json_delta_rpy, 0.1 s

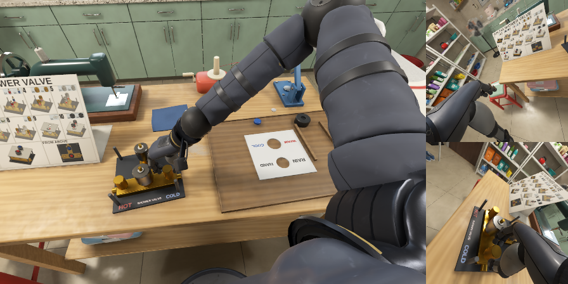R 465 -80 80, -1 -1 -100, 60 80 -1, 32, tips 14 23 124, 23 70 125, 6 70 125, -10 40 64, -21 39 59. L 291 465 314, 0 0 -100, -98 -18 0, 96, tips 15 12 123, 21 -106 124, 4 -106 125, -13 -107 122, -28 -104 102. Base. Head -30 50. Camera 117 -40 594, 56 -32 -77, -50 -87 0

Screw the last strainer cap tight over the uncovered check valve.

{"right": {"position": {"x": 1.4, "y": -0.2, "z": 0.1}, "rotation": {"roll": -0.4, "pitch": -0.3, "yaw": 0.8}}}
